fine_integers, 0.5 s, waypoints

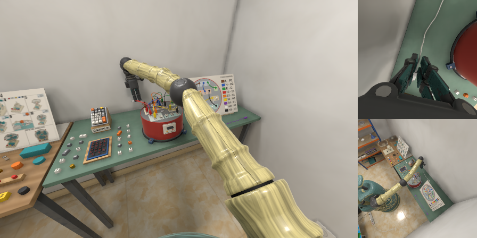R 1003 14 127, 2 -7 -100, -98 -19 0, 10. Base. Head -18 34. Camera 135 -28 492, 79 -26 -56, -31 -95 0
100267,1376,12664,23906,-19729,877,1008,0,0,0,-3134,5931

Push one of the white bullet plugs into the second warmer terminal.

99248,-12084,26117,26344,-14589,3074,755,-4,0,3,-3130,5932
